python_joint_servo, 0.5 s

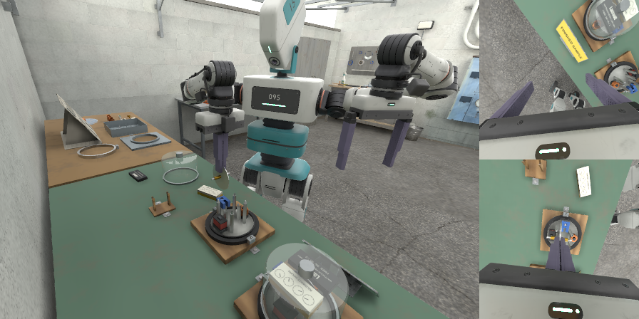R joints 96 5 -76 59 87 -106 -10, 543 -23 1071, 0 0 -100, -90 43 0, 1. L joints 130 58 -111 94 111 -102 71, 445 347 1134, 0 0 -100, 60 -80 0, 128. Torso joints 390. Base. Camera 1051 275 1363, -83 -39 -41, -44 90 3
right.servo_j([1.671, 0.079, -1.320, 1.025, 1.519, -1.844, -0.176])
right.gripper.move(0.001)
left.servo_j([2.268, 1.016, -1.942, 1.638, 1.939, -1.779, 1.233])
left.gripper.move(0.128)
torso.move(0.390)
base.move(0.000, 0.000, 0.000)

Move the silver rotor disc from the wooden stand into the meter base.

right.servo_j([1.611, -0.008, -1.390, 0.987, 1.501, -1.740, -0.136])
right.gripper.move(0.000)
left.servo_j([2.274, 1.012, -1.939, 1.629, 1.944, -1.787, 1.230])
torso.move(0.385)
